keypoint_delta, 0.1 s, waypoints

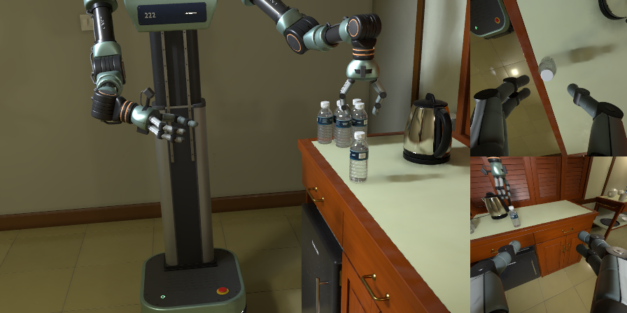R -147 421 1443, 94 26 -23, -23 0 -97, 90, tips 0 -54 146, 12 53 147, -12 52 147. L 347 422 1581, 0 100 0, 98 0 -20, 59, tips 0 39 145, 12 -38 147, -12 -37 147. Camera 642, -1 33 94, 100 4 0

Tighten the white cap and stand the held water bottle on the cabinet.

R499500498501500507501499498t500500500i500500500m500500500 L499497500505499501496499500t500500500i500499500m500500500
